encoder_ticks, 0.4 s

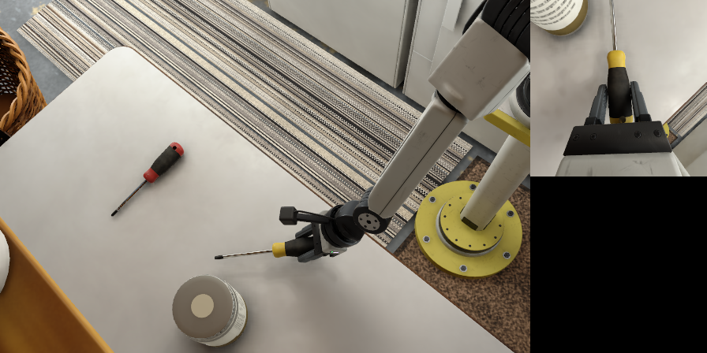R joints 13 35 117 65 -20 140, 583 -167 52, 48 -42 -77, -66 -75 -1, 33. Camera 719 50 927, -20 -38 -90, -68 72 -15
2194,2449,3379,2785,1825,3638,33

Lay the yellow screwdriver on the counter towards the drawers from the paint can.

2190,2470,3369,2792,1816,3639,0
